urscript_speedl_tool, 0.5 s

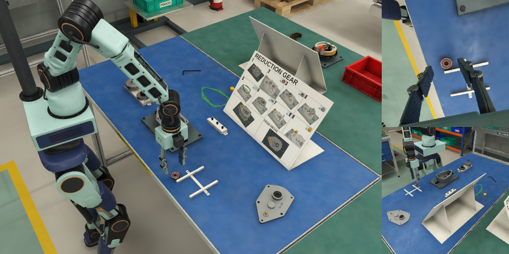R -72 990 894, 0 100 0, 80 0 60, 60. Base. Camera 1057, -1 67 74, 100 1 0

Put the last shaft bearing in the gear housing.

speedl(in_tool([-0.010, 0.002, 0.052, 0.00, 0.00, 0.00]), a=5)
rq_move(175)
set_base([0.000, 0.000, 0.000])
